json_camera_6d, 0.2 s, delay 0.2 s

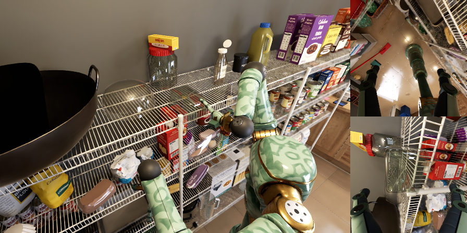R 109 -10 672, -54 -25 81, 30 83 46, 83, tips 0 -61 89, 0 62 89. L -67 293 591, 3 82 57, 24 -56 79, 83, tips 0 50 96, 0 -49 97. Camera 2122, -2 -82 -57
{"right": {"position": [0.109, -0.010, 0.672], "rotation": [0.786, -0.492, 0.374, 0.304, 0.835, 0.459], "gripper": 0.083, "thumb": [0.000, -0.061, 0.089], "index": [0.000, 0.062, 0.089]}, "left": {"position": [-0.067, 0.293, 0.591], "rotation": [-0.971, -0.116, 0.209, 0.238, -0.561, 0.793], "gripper": 0.083, "thumb": [0.000, 0.050, 0.096], "index": [0.000, -0.049, 0.097]}}

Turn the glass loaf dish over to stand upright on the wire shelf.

{"right": {"position": [0.101, -0.015, 0.684], "rotation": [0.854, -0.324, 0.408, 0.108, 0.876, 0.470], "gripper": 0.083, "thumb": [0.000, -0.062, 0.088], "index": [0.000, 0.062, 0.089]}, "left": {"position": [-0.068, 0.294, 0.591], "rotation": [-0.971, -0.116, 0.209, 0.238, -0.560, 0.793], "gripper": 0.083, "thumb": [0.000, 0.050, 0.096], "index": [0.000, -0.049, 0.097]}}
